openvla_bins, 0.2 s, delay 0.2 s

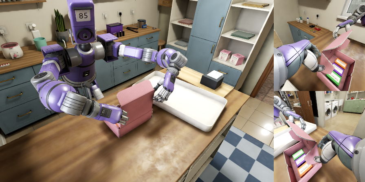R -84 104 713, 12 27 96, 96 22 -18, 38, tips 15 21 124, 21 73 125, 4 74 125, -12 75 121. L 93 20 836, -64 64 43, -10 -63 77, 38, tips 15 -20 125, 21 -73 125, 4 -74 125, -12 -74 122. Base. Camera 685, 3 -80 -60

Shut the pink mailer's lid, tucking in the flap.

131 124 133 126 129 126 101 128 128 128 128 128 128 128 128 128 128 128 128 119 129 127 126 129 127 102 128 128 128 128 128 128 128 128 128 128 128 128 128 128 128
